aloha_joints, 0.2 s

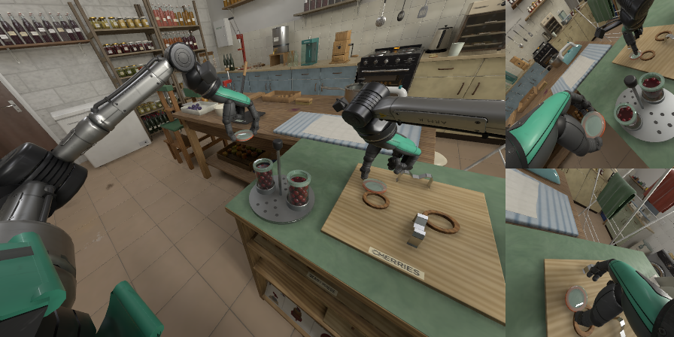R joints 117 1 -105 61 -108 94 -75, 652 -8 71, 0 -1 -100, 67 -74 1, 70, tips 15 4 124, 24 89 125, 6 89 125, -10 40 66, -21 39 60. L joints 109 78 -70 102 96 -77 0, 540 338 189, 0 1 -100, -90 43 0, 49, tips 15 -14 125, 24 -78 126, 6 -79 125, -10 -42 56, -22 -42 51. Torso joints 149. Base. Camera 190 51 382, 64 50 -58, 53 -84 -14
[1.901, 1.358, -1.224, 1.786, 1.675, -1.336, 0.003, 0.51, 0.015, -0.014, 0.125, 0.024, -0.078, 0.126, 0.006, -0.079, 0.125, -0.010, -0.042, 0.056, -0.022, -0.042, 0.051, 2.047, 0.020, -1.833, 1.065, -1.882, 1.639, -1.301, 0.73, 0.015, 0.004, 0.124, 0.024, 0.089, 0.125, 0.006, 0.089, 0.125, -0.010, 0.040, 0.066, -0.021, 0.039, 0.060, 0.149, 0.000, 0.000, 0.000]

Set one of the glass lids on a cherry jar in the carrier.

[1.901, 1.357, -1.224, 1.785, 1.675, -1.336, 0.003, 0.36, 0.016, -0.033, 0.122, 0.023, -0.069, 0.125, 0.006, -0.069, 0.123, -0.011, -0.042, 0.057, -0.021, -0.042, 0.051, 2.032, 0.005, -1.840, 1.048, -1.883, 1.647, -1.272, 0.73, 0.015, 0.005, 0.124, 0.024, 0.089, 0.126, 0.006, 0.089, 0.125, -0.010, 0.040, 0.066, -0.021, 0.039, 0.060, 0.149, 0.000, 0.000, 0.000]
